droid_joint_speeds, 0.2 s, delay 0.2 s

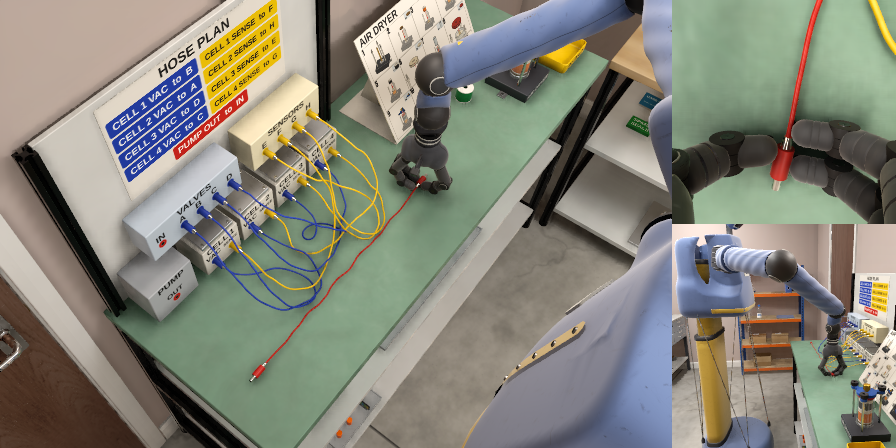R joints 84 55 -116 104 -61 -11 119, 661 -399 3, 0 0 -100, 95 31 0, 9, tips 0 -17 159, 15 15 160, -15 16 161. Torso joints 885. Base. Camera 115 464 1319, 39 -40 -83, -72 -70 0

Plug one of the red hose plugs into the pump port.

[0.00, 0.00, 0.00, 0.00, 0.00, 0.00, 0.00, 0.94, 0.000, 0.000, 0.000, 0.000, -0.008, 0.000, 0.000, 0.000, 0.000, 0.000, 0.000, 0.000, 0.00]
